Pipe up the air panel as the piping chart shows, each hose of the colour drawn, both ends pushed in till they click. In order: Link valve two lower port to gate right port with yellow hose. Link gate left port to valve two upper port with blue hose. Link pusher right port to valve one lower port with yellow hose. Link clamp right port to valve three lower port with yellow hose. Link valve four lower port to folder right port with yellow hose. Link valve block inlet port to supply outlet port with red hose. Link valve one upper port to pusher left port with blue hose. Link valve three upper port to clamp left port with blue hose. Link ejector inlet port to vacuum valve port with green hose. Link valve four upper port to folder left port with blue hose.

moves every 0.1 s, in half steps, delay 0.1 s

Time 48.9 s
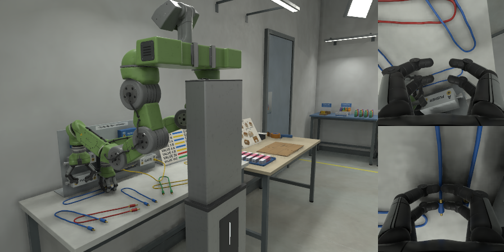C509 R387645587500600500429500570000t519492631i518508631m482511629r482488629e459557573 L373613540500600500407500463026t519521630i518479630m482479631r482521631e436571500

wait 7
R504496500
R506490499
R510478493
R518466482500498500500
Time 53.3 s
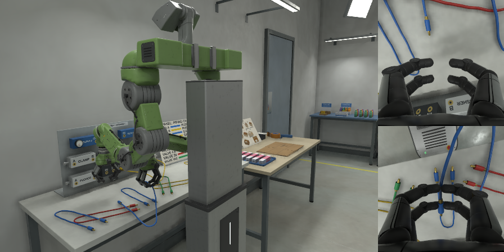C509 R449625555500600500423500436000t519492631i518508631m482511629r482488629e525574561 L398621559500600500416500446026t519521630i518479630m482479631r482521631e446573501

R468500571500502500500 L551528459500462500500
R466500572500504500500 L553528459500462500500
R464498573 L552526461500464500500
R467498569503502501500 L545524465500466500500
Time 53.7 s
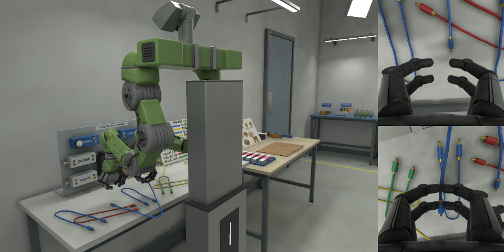C509 R442625570500600499422499438000t519492631i518508631m482511629r482488629e517574562 L408627550499600500433499425026t519521630i518479630m482479631r482521631e456575490

R473500555 L531516476500476500500
R481498538 L518510487500488500500
R492498520
hold
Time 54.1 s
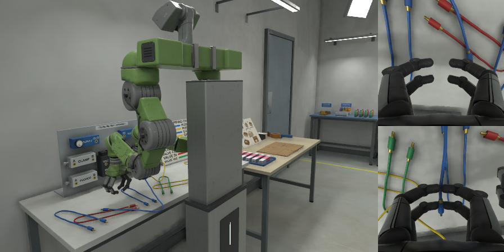C509 R437625579500600499421500438000t519492631i518508631m482511629r482488629e512574563 L413629547499600500443499418026t519521630i518479630m482479631r482521631e459576486

hold
hold
R502498499
R502498499500502500500
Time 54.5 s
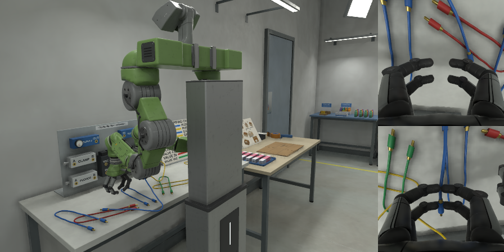C509 R437625579500600500421500438000t519492631i518508631m482511629r482488629e512574563 L413629547499600500443499418026t519521630i518479630m482479631r482521631e459576486

L501500497
R502500499
hold
hold
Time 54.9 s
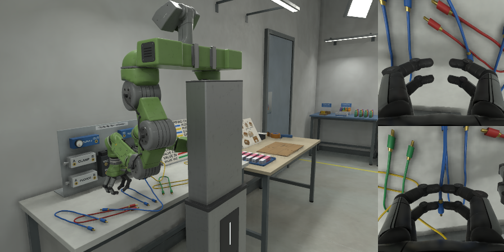C509 R437625579500600500421500439000t519492631i518508631m482511629r482488629e511574564 L413630547499600500442500418026t519521630i518479630m482479631r482521631e459576486

hold
R497498499500510500500 L488500495500494500500
R494498496500522500500 L471500490500488500500
R489498496500536500500 L455502484502482499500
R485500496500544500500 L444502481502478499500
